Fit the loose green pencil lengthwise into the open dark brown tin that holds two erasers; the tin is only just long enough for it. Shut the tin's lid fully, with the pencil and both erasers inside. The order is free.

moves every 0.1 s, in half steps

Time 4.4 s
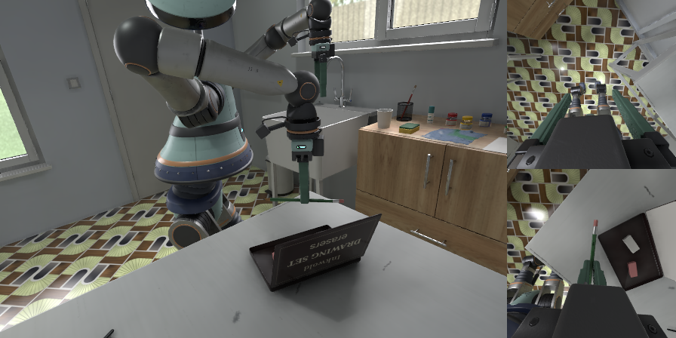C522 R522580390500600501483501402006e457495381 L551538486500600500497500400080e526492552

R463504420498440499500
R468516425498442499500
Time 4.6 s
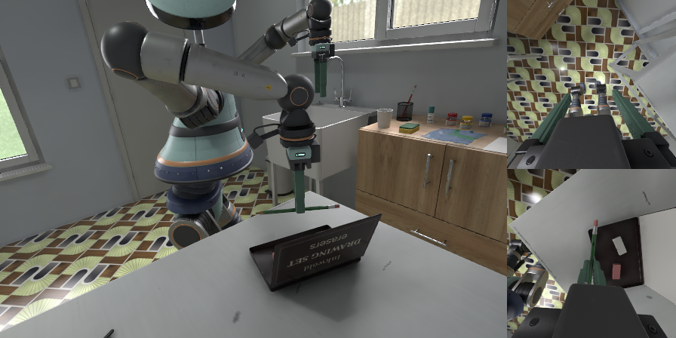C522 R518581381501600500505500400006e451497381 L551538486500600500497500400080e526492552

R471528436498446501500
R483536462498456501500
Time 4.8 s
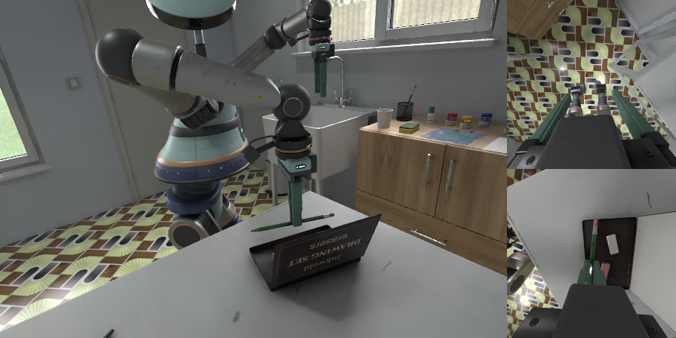C522 R515585375500600500523500403006e449499380 L551538486500600500497500400080e526492552

R493534486498468499500
R499520498500484500500
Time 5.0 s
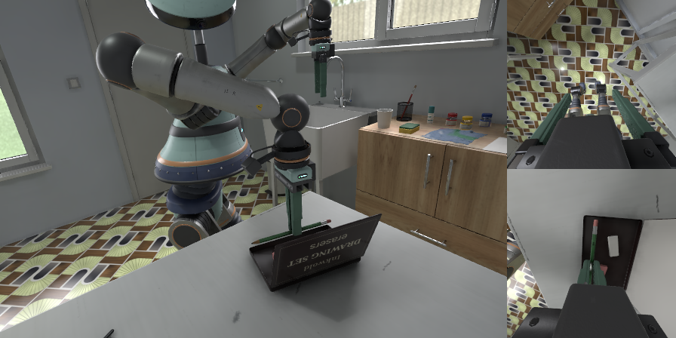C522 R515588374500600500533500406006e449501379 L551538486500600500497500400080e526492552

hold
hold
hold
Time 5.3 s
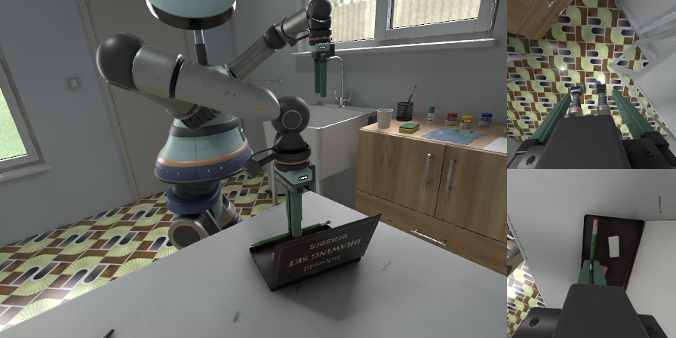C522 R515588374500600500534500406006e449501379 L551538486500600500497500400080e526492552

R502514499
R505528497
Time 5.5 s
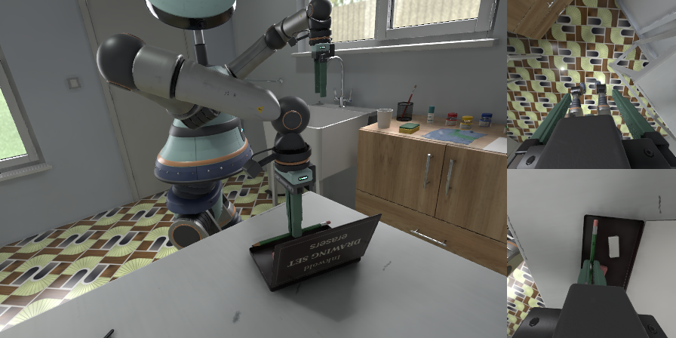C522 R515589374500600500534500406006e450501379 L551538486500600500497500400080e526492552

R505534497
R502530499
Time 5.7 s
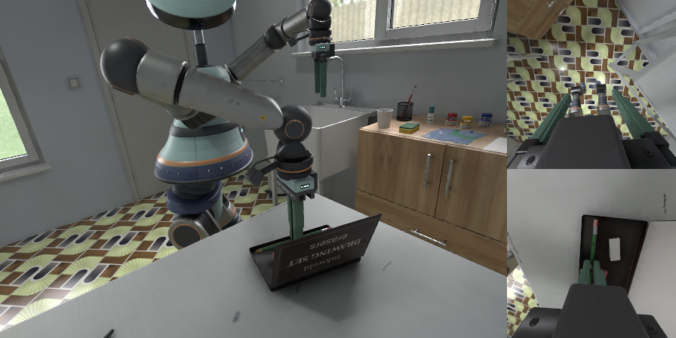C522 R516593374500600500534500406006e451503378 L551538486500600500497500400080e526492552

R500518500
R500506500
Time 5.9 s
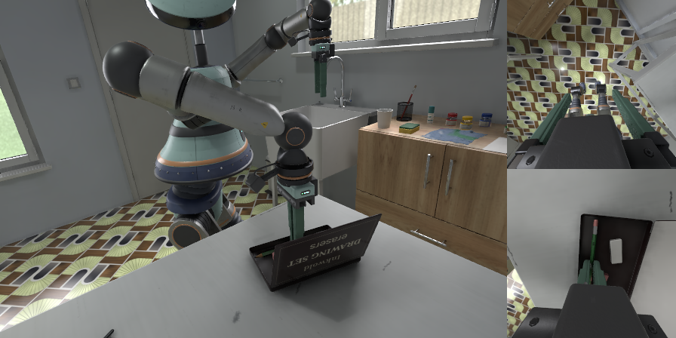C522 R516595374500600500534500406006e452504377 L551538486500600500497500400080e526492552

hold
hold
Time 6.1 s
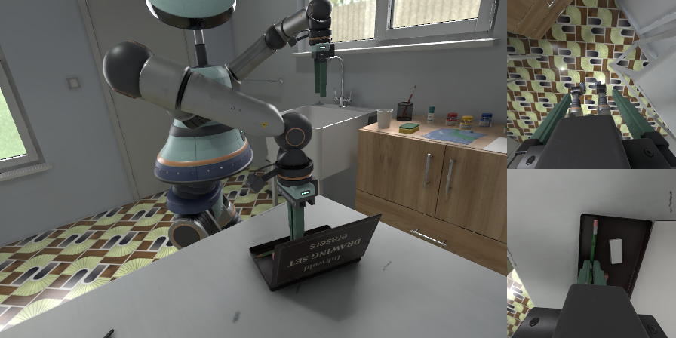C522 R516595374500600500534500406006e452504377 L551538486500600500497500400080e526492552

R500500500500500500510
R500500500500500500506
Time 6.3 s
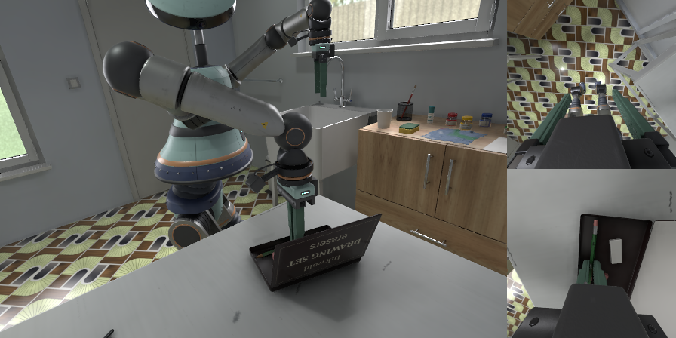C522 R516595374500600500534500406012e452504377 L551538486500600500497500400080e526492552

hold
hold
hold
